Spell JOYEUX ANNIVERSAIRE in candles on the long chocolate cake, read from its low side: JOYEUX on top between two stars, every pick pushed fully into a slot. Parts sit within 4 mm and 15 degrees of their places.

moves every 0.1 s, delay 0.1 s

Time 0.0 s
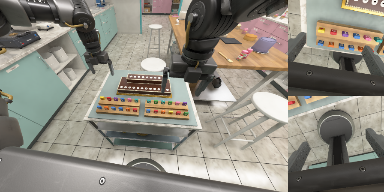C550 R533565310500600500599500487110e579467270 L439590372500600500599500487110e403507322

hold
B500500496
B500500487
B500500472
R502500500 L502500500 B500500458
B500500446
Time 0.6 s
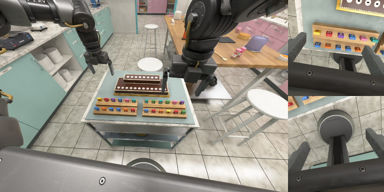C550 R533565310500600500599500487110e579467271 L439591372500600500599500487110e402507321

L504499500 B500500437
R501500499 L502499500 B500500428
B500500423
L501500500 B500500421
R501500499 B500500421
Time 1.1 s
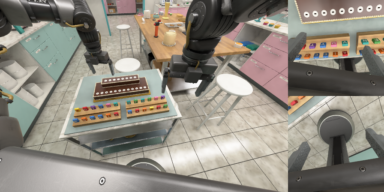C550 R533565310500600500599500487110e578467272 L439590372500600500599500487110e401507320

B500500424
B500500431
B500500438
L498500499 B500500448
R498499500 B500500460
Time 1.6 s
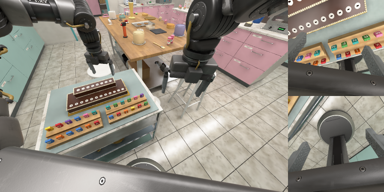C550 R533565310500600500599500487110e579467271 L439590372500600500599500487110e402507321

B500500474
L498500500 B500500488
R498500500 L497500499
hold
hold
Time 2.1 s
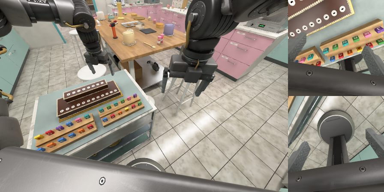C550 R533565310500600500599500487110e580467270 L439590372500600500599500487110e403507323

hold
hold
hold
hold
hold
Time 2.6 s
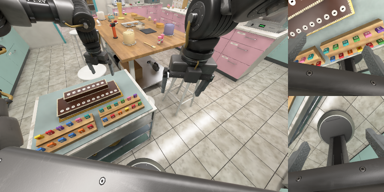C550 R533565310500600500599500487110e579467270 L439590372500600500599500487110e403507322

R500498500 L500499500
R500494500e500494500 L500494500e500494500
R500487500e500487500 L501486500e500487500
R500479500e500479500 L500478500e500479500
R500473499e500476498 L500473499e500475499
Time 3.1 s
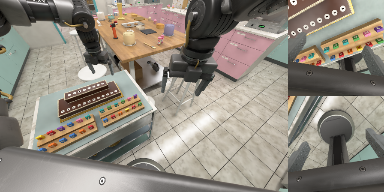C550 R533565310500600500599500487110e579466269 L439590372500600500599500487110e403507322

R500471499e501475497 L500471499e501473499
R500473499e501476498 L500473499e501475499
R501476500e500477500 L500476500e500477500
R501477501e500477500 L500477500e500477500
R500477501e500477500 L500477500e500477500
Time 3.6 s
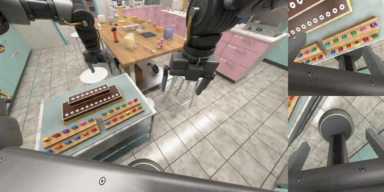C550 R533563310500600500599500487110e580467269 L439589372500600500599500487110e403507322

R499478500e499477500 L500477500e500477500
R500478499e499477501 L500478500e500478501
R500477499e500476501 L500477500e500477500
R500476500e501476501 L500476500e500476500
R500477500e500477501 L500477500e500476500
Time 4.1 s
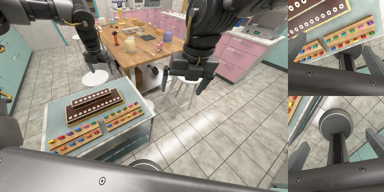C550 R533563310500600500599500487110e580467269 L439589372500600500599500487110e403507322

R501482500e499478503 L500482500e499479501
R500489499e499484503 L500489500e499485502
R500496500
hold
hold
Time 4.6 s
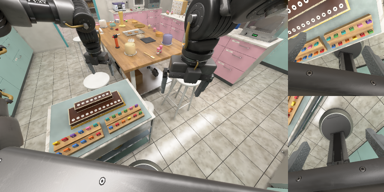C550 R533566310500600500599500487110e579467270 L438591372500600500599500487110e403507323

hold
hold
R500499499 L492506490500504500460
L482515481500508500460
L470525471500511500460
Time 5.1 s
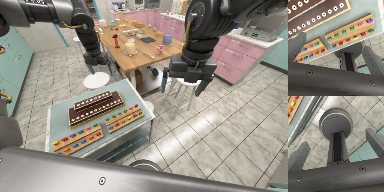C550 R533565310500600500599500487110e579467270 L437592370500600500599500484110e402507322

L463529466500512500500
L459531461500512500500
L460531460500511500500e454517475
L460531460500511500460e455520473
L461530461499511500460e454528471
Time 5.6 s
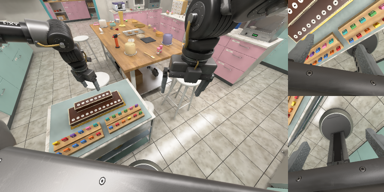C550 R533565310500600500599500487110e580467270 L420606353500600501594500465076e382515313

L460530460499512500460e455532468
L459530460500512500500
L458530460500511500500
L459529459500511500500
L460529460499511500500e465539455
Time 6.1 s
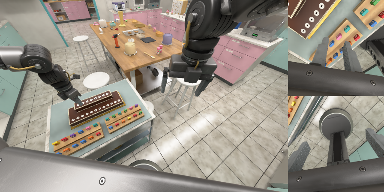C550 R533565310500600500599500487110e580467270 L400621334500600500586500448028e361528297

L460528460500511501500e469541451
L460529460500511501500e472543447
L460530460500512501500e478541445
L459530460500511500500e483537443
Re499499501 L460531461500511500500e487527444
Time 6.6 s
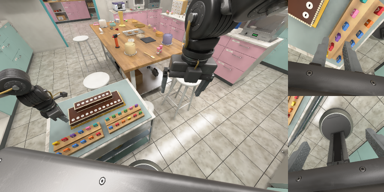C550 R533565310500600500599500487110e580467270 L383633317500600500576500434028e346548273

L460532461500511500500e491517447
L460534461500512501500e495507453
L460537462500512501500e497502457
L466539467500512501500
L474539475500511501500
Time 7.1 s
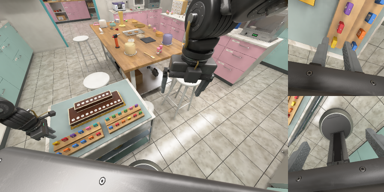C550 R533565310500600500599500487110e579467270 L363651298500600500561500420028e342556249

L484534485500511501500
L493521494501507500500
hold
hold
L501499499
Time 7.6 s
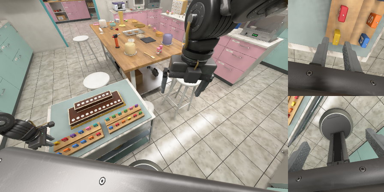C550 R533565310500600500599500487110e580467270 L357663292500600500551500414028e342556245

hold
hold
hold
L501500501
hold
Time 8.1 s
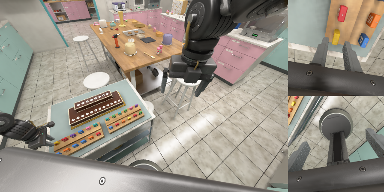C550 R533565310500600500599500487110e579467270 L357662292500600500551500414028e342556245

hold
hold
hold
L500510500499501500500
L500520501e500498521
L500524501e500496526
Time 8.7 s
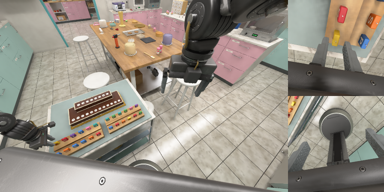C550 R533565310500600500599500487110e579467270 L357665293500600500550500414028e342556247

L500520500e501498520
L501512500
hold
hold
hold
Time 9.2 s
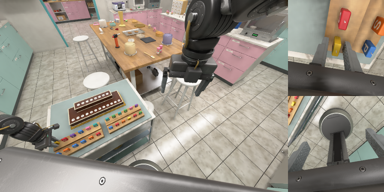C550 R533565310500600500599500487110e580467270 L357671293500600499550499413028e343555255

hold
L500500500500500500471
hold
hold
hold
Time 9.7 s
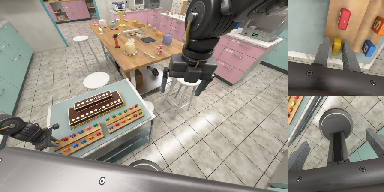C550 R533565310500600500599500487110e580467270 L357671293500600500550499413017e343555255

hold
hold
L500495500
L500486500
L500476500
L500469500
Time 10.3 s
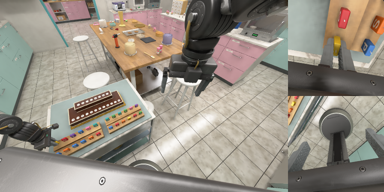C550 R533565310500600500599500487110e580467269 L357669292500600500550500413011e343554253

L502467508
L504469522
L506474539
L507480552
L508485558
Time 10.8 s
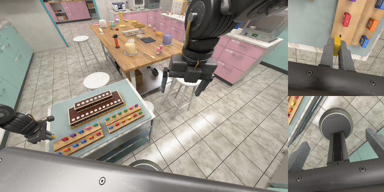C550 R533565310500600500599500487110e579467270 L358655300500600500550500413011e342553251

L509487560
L509488560
L509488559e514499554
L508489559
L508488560
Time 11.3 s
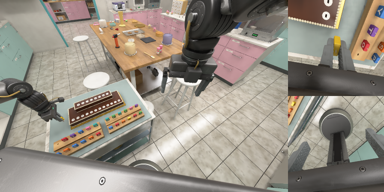C550 R533565310500600500599500487110e579467270 L362649327501600499550499413011e347554275

L508489559
L509489560501500501500
L508492556
L507497547
L504501531
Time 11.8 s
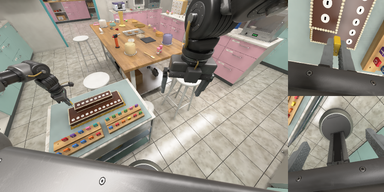C550 R533565310500600500599500487110e579467270 L366644353500600500550499413011e359553299

L502501515
hold
hold
hold
hold
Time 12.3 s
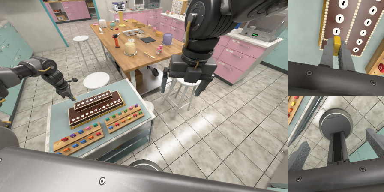C550 R533565310500600500599500487110e579467270 L367644364500600500550500413011e365554307

L500511500500499500500
L500521499
L500525498
L500520499
L500516499
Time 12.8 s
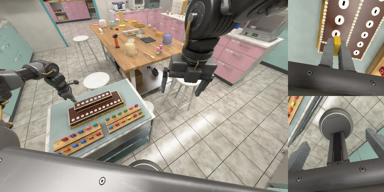C550 R533565310500600500599500487110e579467270 L367650363500600500551500414011e365557307

L500515500
L500516500
L500516500
L500512500
hold
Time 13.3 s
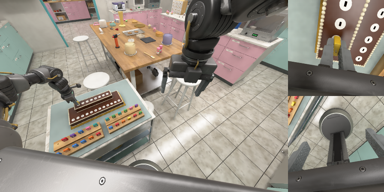C550 R533565310500600500599500487110e579467270 L367658363500600500551500414011e367561308

hold
L500501500500500500518
hold
hold
hold
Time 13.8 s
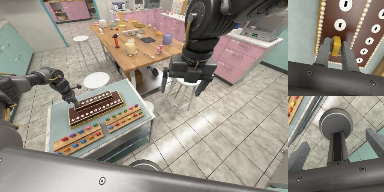C550 R533565310500600500599500487110e579467270 L367659363500600500551500414028e367562309

L500497499
L500486499e497489499
L503475500
L517473501
L534480501
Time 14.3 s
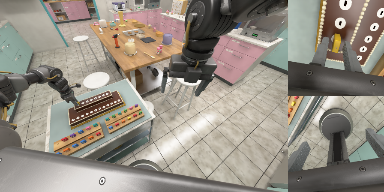C550 R533565310500600500599500487110e580467270 L367655363500600500551500414029e366559308

L549490501
L558498502
L561504502
L561507502
L561508502e524505522
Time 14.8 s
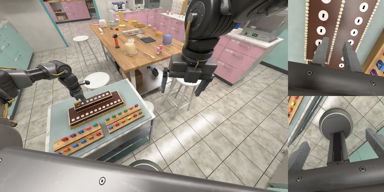C550 R533565310500600500599500487110e579467270 L386650364500600500551501414029e369558312

L560507502
L560506502
L561506501
L561507501
L560507502
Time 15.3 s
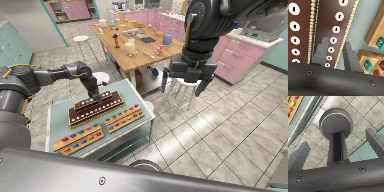C550 R533565310500600500599500487110e579467270 L414653365500600500551500414029e382561322

L559507502e540506522
L560507502
L561507501
L561506502
L560507502e551504516
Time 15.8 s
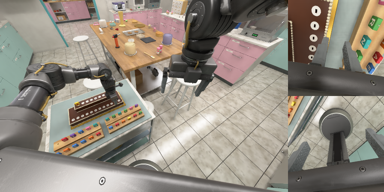C550 R533565310500600500599500487110e579467270 L446657366500600500551500414029e402565332

L560507502e555499515
L560507502e557500512
L558508502
L550510501
L538512501
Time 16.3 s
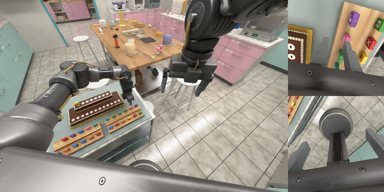C550 R533565310500600500599500487110e579467270 L471660367500600500551500414029e427567338

L521508501
L509504500
hold
hold
hold
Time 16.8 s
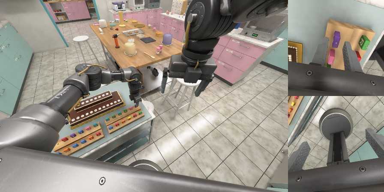C550 R533565310500600500599500487110e579467270 L485664367500600500551500414029e438570338

hold
L500508500500501500500
L499516500
L499520499
L499516500
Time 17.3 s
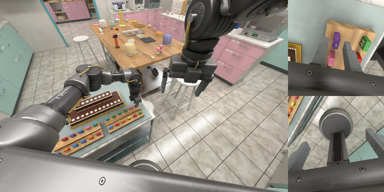C550 R533565310500600500599500487110e579467270 L485667367500600500550500414029e438572338

L500510499
hold
hold
L500500500
hold
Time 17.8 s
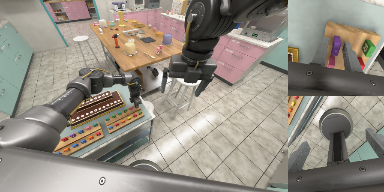C550 R533565310500600500599500487110e579467270 L484671367500600500550500413029e439575337

L500500500500500500471
hold
hold
hold
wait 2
L500495500
